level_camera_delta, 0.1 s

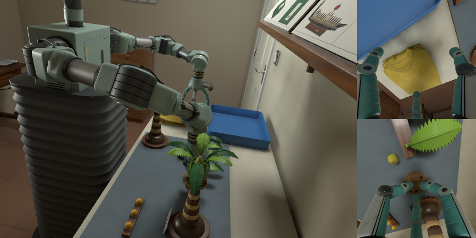R 112 574 714, 7 99 -10, 55 -12 -83, 16, tips 0 -16 146, 14 8 146, -14 8 146. L 136 509 1267, 0 100 0, -18 0 -98, 142, tips 0 82 147, 71 -41 147, -71 -41 147. Base. Camera 648, 4 43 90, 100 -10 0

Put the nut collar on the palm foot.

R479455540500507500485t500503499i496498498m504498498 L500500500500500500500 B500500500
